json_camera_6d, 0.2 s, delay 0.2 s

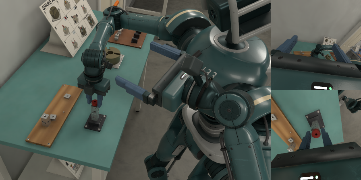R -158 47 1008, -8 74 67, 93 30 -22, 33. L 8 -56 548, -79 -42 45, 61 -66 45, 110. Base. Camera 852, 9 -73 -68
{"right": {"position": [-0.158, 0.047, 1.008], "rotation": [0.362, -0.607, 0.707, 0.929, 0.298, -0.219], "gripper": 0.033}, "left": {"position": [0.008, -0.056, 0.548], "rotation": [-0.112, -0.626, -0.772, 0.607, -0.658, 0.446], "gripper": 0.110}, "base": [0.000, 0.000, 0.000]}

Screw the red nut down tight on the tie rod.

{"right": {"position": [-0.158, 0.048, 1.008], "rotation": [0.359, -0.608, 0.708, 0.930, 0.296, -0.218], "gripper": 0.021}, "left": {"position": [0.008, -0.056, 0.548], "rotation": [-0.113, -0.626, -0.772, 0.607, -0.658, 0.446], "gripper": 0.110}, "base": [0.000, 0.000, 0.000]}
